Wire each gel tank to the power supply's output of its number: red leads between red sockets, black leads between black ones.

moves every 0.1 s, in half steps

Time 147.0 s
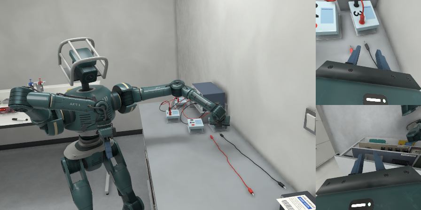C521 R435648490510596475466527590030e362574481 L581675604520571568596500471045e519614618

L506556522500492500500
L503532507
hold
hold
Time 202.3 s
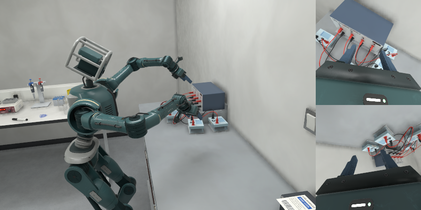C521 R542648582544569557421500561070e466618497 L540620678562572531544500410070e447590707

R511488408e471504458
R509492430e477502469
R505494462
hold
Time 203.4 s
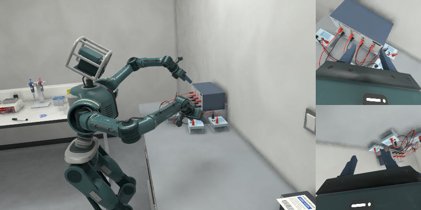C521 R543646566544569557421500561070e461618489 L540620678562572531544500410070e447590707

R500500500500498500500
hold
hold
hold
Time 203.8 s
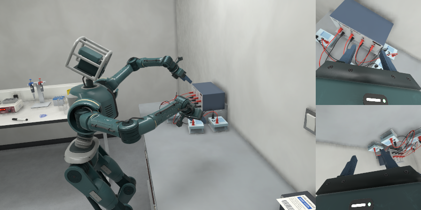C521 R543646566543569557420500560070e461618489 L540620678562572531544500410070e447590707

hold
hold
hold
hold
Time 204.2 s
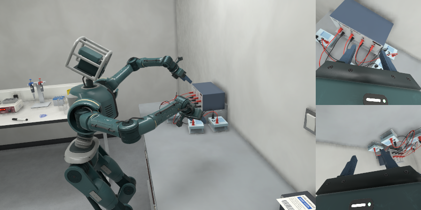C521 R543646566543569557420500560070e461619489 L540620678562572531544500410070e447590707

done
